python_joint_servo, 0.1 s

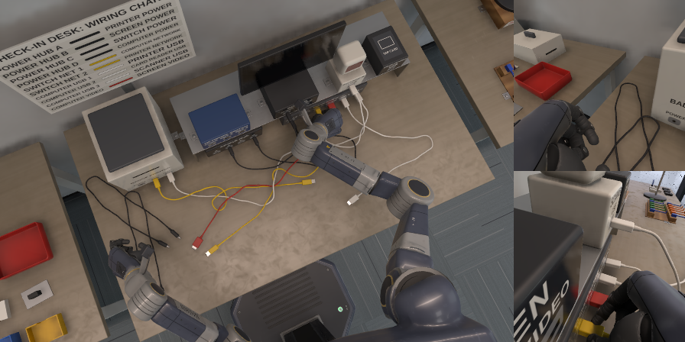R joints 40 53 -83 74 6 -91 136, 595 -328 791, 46 -6 -89, -4 -100 4, 2, tips 13 34 124, 16 58 126, 7 45 63, -10 44 55, -22 42 50. L joints 4 6 22 120 2 -81 37, 456 331 874, 38 -29 -88, -61 -79 0, 13, tips 17 -27 107, 17 -67 108, 7 -43 74, -10 -40 66, -22 -39 59. Torso joints 538. Base. Camera 302 36 1996, 17 -8 -98, -42 -91 0
right.servo_j([0.702, 0.921, -1.455, 1.289, 0.099, -1.582, 2.373])
right.gripper.move(0.002)
right.move_thumb(0.013, 0.034, 0.124)
right.move_index(0.016, 0.058, 0.126)
right.move_middle(0.007, 0.045, 0.063)
right.move_ring(-0.010, 0.044, 0.055)
right.move_little(-0.022, 0.042, 0.050)
left.servo_j([0.063, 0.100, 0.379, 2.101, 0.035, -1.406, 0.639])
left.gripper.move(0.013)
left.move_thumb(0.017, -0.027, 0.107)
left.move_index(0.017, -0.067, 0.108)
left.move_middle(0.007, -0.043, 0.074)
left.move_ring(-0.010, -0.040, 0.066)
left.move_little(-0.022, -0.039, 0.059)
torso.move(0.538)
base.move(0.000, 0.000, 0.000)

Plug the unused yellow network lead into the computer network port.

right.servo_j([0.688, 0.927, -1.448, 1.268, 0.099, -1.563, 2.375])
right.gripper.move(0.000)
right.move_thumb(0.025, 0.066, 0.109)
right.move_index(0.023, 0.023, 0.107)
left.servo_j([0.063, 0.103, 0.378, 2.097, 0.033, -1.406, 0.640])
left.move_index(0.017, -0.068, 0.108)
left.move_middle(0.007, -0.043, 0.075)
left.move_little(-0.022, -0.039, 0.060)
